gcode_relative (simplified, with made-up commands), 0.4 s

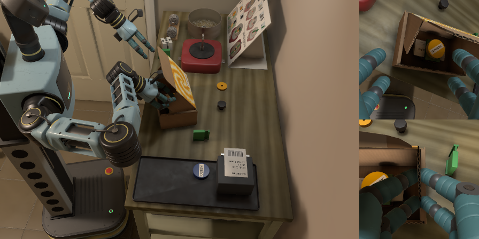R 468 -74 156, 72 1 -70, 2 -100 0, 0, tips 18 -6 130, 19 6 131, -19 7 131, -19 -5 131. L 411 132 234, 60 -23 -77, 12 -92 37, 71, tips 19 44 131, 19 -44 131, -19 -44 131, -19 44 131. Base. Camera 361 -872 1040, 11 62 -78, 98 -18 0

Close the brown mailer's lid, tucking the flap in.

T2 G91 G1 X-10.8 Y1.5 Z24.0 A-13.9 B6.9 C3.2 S71.8
